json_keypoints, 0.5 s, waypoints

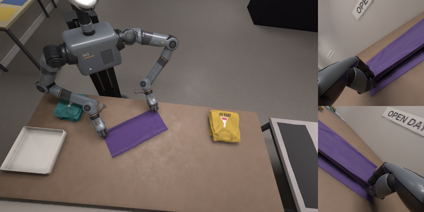R 440 -167 21, 26 -1 -96, 96 0 26, 0, tips 17 39 124, 24 55 125, 6 54 124, -13 54 121. L 436 221 24, 34 -1 -94, -94 -1 -34, 0, tips 17 -39 124, 24 -56 125, 6 -54 125, -13 -55 121. Base. Camera 908 -82 1085, -39 30 -87, 50 86 7
{"right": {"points": [408.1, -166.8, 137.2, 430.2, -167.5, 18.8, 449.5, -167.5, 24.1], "thumb": [16.7, 39.2, 124.0], "index": [24.2, 54.9, 125.1], "middle": [5.6, 54.3, 124.5], "ring": [-13.2, 54.2, 121.2]}, "left": {"points": [395.2, 222.3, 137.2, 426.2, 220.4, 20.8, 445.0, 220.6, 27.6], "thumb": [16.7, -38.9, 123.7], "index": [24.3, -55.8, 125.4], "middle": [5.6, -54.4, 124.6], "ring": [-13.2, -54.7, 121.4]}, "base": [0.0, 0.0, 0.000]}

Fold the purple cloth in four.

{"right": {"points": [415.8, -168.2, 140.5, 413.6, -169.4, 19.1, 450.4, -168.0, 24.1], "thumb": [16.7, 30.1, 123.6], "index": [25.5, 63.7, 124.9], "middle": [5.6, 64.0, 124.5], "ring": [-14.5, 63.7, 120.8]}, "left": {"points": [408.2, 223.6, 142.6, 409.3, 221.4, 21.2, 445.5, 220.1, 27.1], "thumb": [17.0, -30.8, 123.2], "index": [24.7, -63.3, 124.8], "middle": [5.6, -63.3, 124.5], "ring": [-14.5, -64.3, 121.0]}}
